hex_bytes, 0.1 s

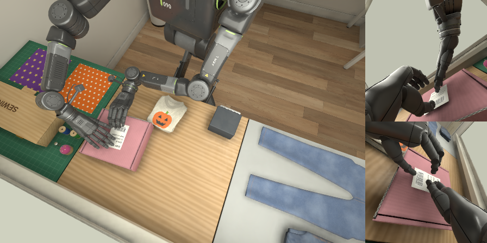R -398 716 244, -8 100 5, 81 10 -58, 30, tips 55 104 74, 27 143 96, 4 154 101, -17 145 98, -40 123 85. L -294 670 260, -18 65 -73, 16 76 63, 41, tips 14 -19 124, 21 -75 126, 4 -75 126, -12 -76 122, -28 -77 109. Base. Camera 779, -1 93 37, 100 1 0

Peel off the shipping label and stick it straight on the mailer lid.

800800800800800800B9A8008008008008008008018017F48008008008008008007FA7D882E8008008007CE8008408008007BF8008007BF8008007BD8008007CB801800800800
